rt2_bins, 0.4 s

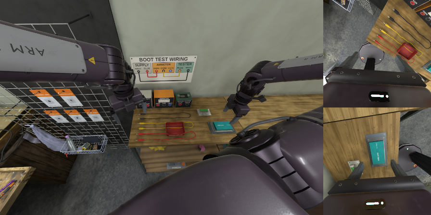R 248 -565 121, 0 1 -100, -86 50 0, 80. L 437 -78 237, 0 0 -100, 0 -100 0, 110. Base. Camera 121 -44 616, 57 -34 -75, -51 -86 0

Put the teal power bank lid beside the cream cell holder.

0 125 123 101 128 130 135 70 128 128 128 128 128 128 0 128 128 128
